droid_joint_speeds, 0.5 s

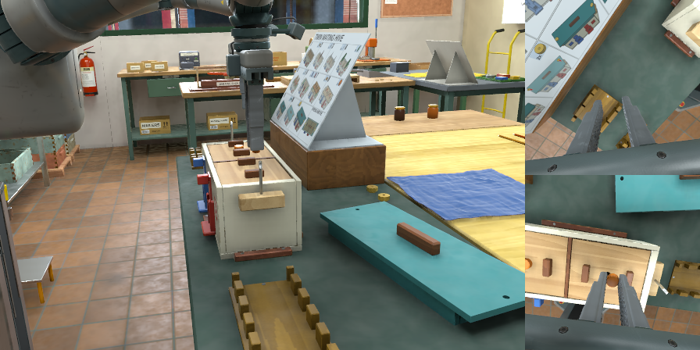R joints 114 54 -112 137 -82 79 89, 421 -247 189, 0 0 -100, -16 -99 0, 20. L joints 108 41 -109 110 -79 79 11, 571 211 187, 0 -1 -100, -81 -59 1, 33. Torso joints 755. Base. Camera 131 -1086 393, 32 90 -29, 94 -35 -3

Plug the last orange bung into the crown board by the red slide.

[-0.07, -0.02, -0.02, 0.02, -0.08, -0.03, 0.05, 0.99, 0.00, 0.01, 0.00, 0.00, 0.00, 0.00, -0.01, 0.74, 0.000, 0.000, 0.000, 0.000]
